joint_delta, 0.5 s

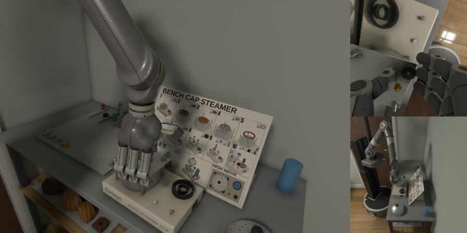R joints -25 34 -45 126 31 42 80, 472 -101 945, 0 0 -100, -78 -63 0, 25, tips 0 -25 177, 30 22 178, 0 23 179, -30 21 178. Torso joints 833. Base. Camera 282 -511 1342, 51 73 -45, 84 -54 7

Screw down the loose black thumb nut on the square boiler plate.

R501500500500500500499512t500494500i500506500m500505499r500506500 B500500500
